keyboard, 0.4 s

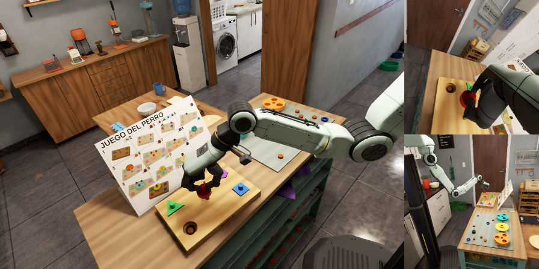R -72 545 454, -4 100 -1, -99 -4 -9, 4, tips 22 39 128, 24 70 131, 8 54 76, -13 52 68. Base. Camera 1590, -8 59 80, 99 13 0

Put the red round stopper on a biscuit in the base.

> a47 f58 s49 q1 x4
